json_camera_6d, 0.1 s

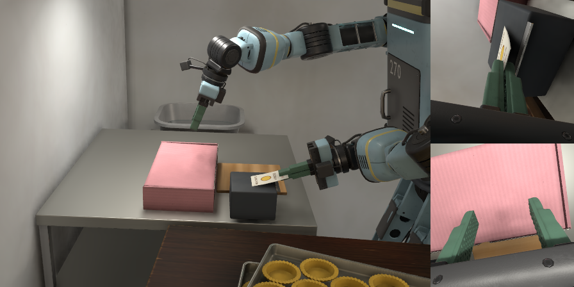R -54 -62 1352, -38 86 34, 3 -35 93, 59. L 169 76 1197, -96 27 12, 29 90 31, 0. Base. Camera 580, 3 -94 -35
{"right": {"position": [-0.054, -0.062, 1.352], "rotation": [-0.926, -0.361, -0.108, 0.029, -0.355, 0.935], "gripper": 0.059}, "left": {"position": [0.169, 0.076, 1.197], "rotation": [0.022, -0.335, 0.942, 0.291, 0.904, 0.315], "gripper": 0.000}, "base": [0.000, 0.000, 0.000]}

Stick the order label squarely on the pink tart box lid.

{"right": {"position": [-0.054, -0.061, 1.352], "rotation": [-0.926, -0.361, -0.108, 0.029, -0.355, 0.935], "gripper": 0.059}, "left": {"position": [0.166, 0.071, 1.195], "rotation": [0.023, -0.339, 0.941, 0.337, 0.888, 0.312], "gripper": 0.005}, "base": [0.000, 0.000, 0.000]}
